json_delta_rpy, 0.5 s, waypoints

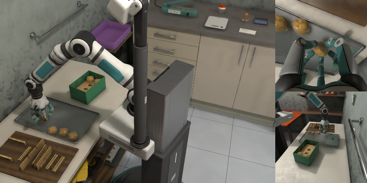R 603 216 72, 0 0 -100, 93 -36 0, 43, tips 0 -29 147, 27 -9 146, 18 24 147, -17 23 146, -27 -9 146. Base. Camera -548 920 1223, 45 -65 -62, -82 -57 0

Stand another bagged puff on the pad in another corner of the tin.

{"arm": {"position": {"x": -4.0, "y": -99.9, "z": 70.0}, "rotation": {"roll": 0.8, "pitch": 0.9, "yaw": 5.6}, "grip": 0.18, "thumb": {"thumb_x": 0.0, "thumb_y": 2.5, "thumb_z": -0.7}, "index": {"index_x": -2.1, "index_y": 0.0, "index_z": 0.0}, "middle": {"middle_x": -2.6, "middle_y": -3.2, "middle_z": -1.5}, "ring": {"ring_x": 1.7, "ring_y": -2.4, "ring_z": -1.1}, "little": {"little_x": 4.0, "little_y": 1.8, "little_z": -1.0}}, "base": {"forward": 0.4, "left": 0.6, "turn_left": 0.0}}
